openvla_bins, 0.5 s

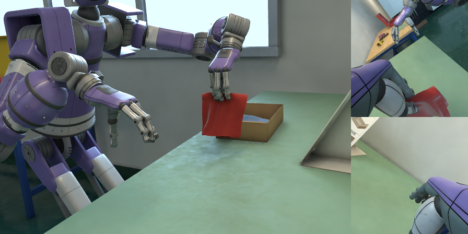R -95 49 853, 30 95 12, 80 -18 -56, 96, tips 15 -12 123, 21 104 125, 4 106 126, -13 107 122. L 126 -60 1104, 4 98 20, 47 -20 86, 0, tips 15 -36 125, 22 -51 126, 6 -51 125, -13 -47 122. Base. Camera 1228, -8 -96 -27

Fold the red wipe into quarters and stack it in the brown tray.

128 128 128 128 128 128 255 128 128 128 128 128 128 128 128 128 128 128 128 142 126 153 115 124 133 0 128 128 128 128 128 128 128 128 128 128 128 128 128 128 128
